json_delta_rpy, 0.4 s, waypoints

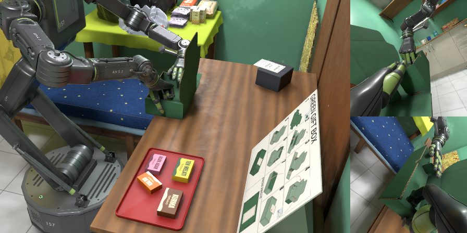R 519 -117 829, 33 -17 -93, 7 99 -15, 15, tips 16 34 123, 24 63 125, 6 63 124, -10 42 58, -22 41 53. L 502 95 801, 1 -61 -79, -24 77 -59, 28, tips 50 -105 75, 27 -144 97, 5 -154 102, -18 -145 97, -40 -125 82. Base. Camera 872 -1246 1615, -22 79 -57, 96 28 2

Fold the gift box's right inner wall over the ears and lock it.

{"right": {"position": {"x": 1.0, "y": -1.0, "z": -1.4}, "rotation": {"roll": 0.2, "pitch": 0.1, "yaw": -0.2}, "grip": 0.01, "thumb": {"thumb_x": 3.1, "thumb_y": 29.8, "thumb_z": -12.3}, "index": {"index_x": -2.2, "index_y": -16.4, "index_z": -5.0}, "middle": {"middle_x": -0.2, "middle_y": -16.3, "middle_z": -6.2}, "ring": {"ring_x": 0.1, "ring_y": -0.6, "ring_z": 0.2}, "little": {"little_x": 0.2, "little_y": 0.0, "little_z": -0.5}}, "left": {"position": {"x": -4.1, "y": 1.0, "z": -17.8}, "rotation": {"roll": 1.0, "pitch": 2.7, "yaw": 0.0}, "grip": 0.32, "thumb": {"thumb_x": 1.5, "thumb_y": 1.9, "thumb_z": 1.9}, "index": {"index_x": -0.1, "index_y": 0.0, "index_z": -0.1}, "ring": {"ring_x": 0.6, "ring_y": 0.6, "ring_z": 0.6}, "little": {"little_x": -3.0, "little_y": 9.3, "little_z": 9.4}}}
